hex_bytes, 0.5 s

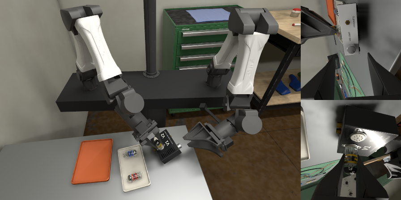R 15 518 361, 64 65 -42, 76 -42 50, 21. L 124 517 374, -83 42 -36, 39 91 16, 58. Camera 583, -1 65 76, 100 2 0

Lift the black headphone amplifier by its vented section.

8057E17ED7B47E483DC1980680081B8078057FC3A0
